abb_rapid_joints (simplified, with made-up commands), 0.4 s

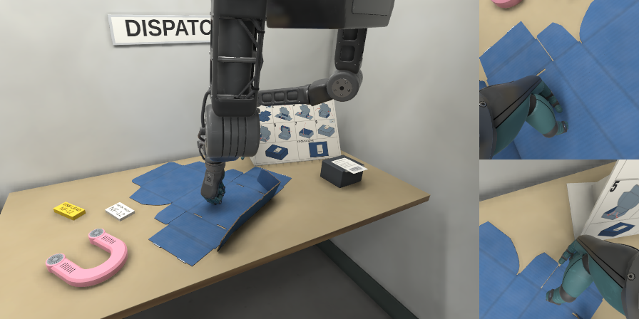R joints -4 13 -9 85 21 -79 90, 393 -207 92, -8 71 -70, 8 -70 -71, 40, tips 15 9 125, 15 85 126, 6 44 74, -10 40 66. L joints 0 5 -43 73 3 -68 133, 318 8 22, 2 -60 -80, 0 -80 60, 10, tips 15 -27 124, 16 -61 124, 6 -43 75, -10 -40 67. Torso joints 625. Base. Camera -262 647 577, 55 -72 -43, -79 -61 0
T_ROB_R: MoveAbsJ [-4.4,12.6,-8.9,85.2,20.6,-78.6,89.6], v10, fine, tool0;
T_ROB_R: g_MoveTo 39.7;
T_ROB_R: Set_thumb [14.7,9.3,124.5];
T_ROB_R: Set_index [15.1,84.5,125.9];
T_ROB_R: Set_middle [6.2,43.5,74.4];
T_ROB_R: Set_ring [-10.1,40.3,66.2];
T_ROB_L: MoveAbsJ [-0.4,4.6,-43.0,72.7,2.8,-68.4,132.5], v10, fine, tool0;
T_ROB_L: g_MoveTo 10.4;
T_ROB_L: Set_thumb [15.1,-27.0,124.0];
T_ROB_L: Set_index [16.0,-61.5,123.8];
T_ROB_L: Set_middle [6.4,-43.4,74.6];
T_ROB_L: Set_ring [-10.3,-40.2,66.6];
Set_torso [625.3];
Set_base [0.0,0.0,0.0];

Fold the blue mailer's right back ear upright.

T_ROB_R: MoveAbsJ [-0.7,13.3,-10.6,73.6,25.2,-70.8,90.8], v150, fine, tool0;
T_ROB_R: g_MoveTo 40.0;
T_ROB_R: Set_thumb [14.7,9.1,124.5];
T_ROB_R: Set_index [15.2,84.7,125.9];
T_ROB_R: Set_middle [6.3,43.5,74.5];
T_ROB_R: Set_ring [-10.0,40.3,66.4];
T_ROB_L: MoveAbsJ [-0.3,4.1,-43.1,70.3,3.1,-67.2,132.3], v30, fine, tool0;
T_ROB_L: g_MoveTo 29.2;
T_ROB_L: Set_thumb [14.4,-26.3,124.6];
T_ROB_L: Set_index [11.6,-99.8,124.5];
T_ROB_L: Set_middle [6.2,-44.1,74.1];
T_ROB_L: Set_ring [-10.3,-40.2,66.7];
Set_torso [624.2];
Set_base [0.0,-0.1,0.0];
